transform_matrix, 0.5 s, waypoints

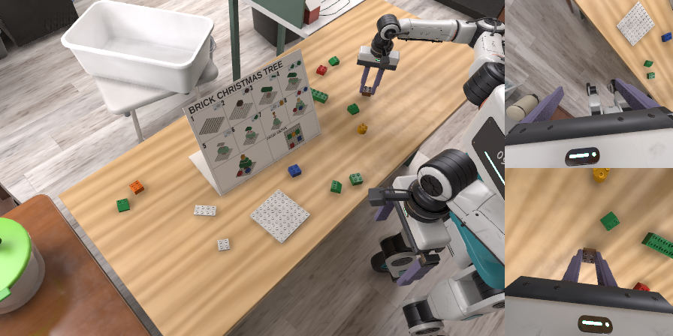R 188 -569 37, 0 1 -100, 93 -37 0, 31. L 420 131 290, 0 0 -100, 0 -100 0, 128. Base. Camera 738 400 1001, -7 -57 -82, -99 13 0
right matrix: 0.374 0.927 0.002 0.188 0.927 -0.374 0.006 -0.569 0.006 -0.001 -1.000 0.037; gripper: 0.031
left matrix: 1.000 0.001 0.000 0.420 0.001 -1.000 -0.001 0.131 0.000 0.001 -1.000 0.290; gripper: 0.128
base: 0.000 0.000 0.000

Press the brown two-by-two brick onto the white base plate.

right matrix: 0.454 0.891 -0.006 0.259 0.891 -0.454 0.004 -0.494 0.001 -0.007 -1.000 0.078; gripper: 0.000
left matrix: 1.000 0.001 0.000 0.420 0.001 -1.000 -0.001 0.132 0.000 0.001 -1.000 0.289
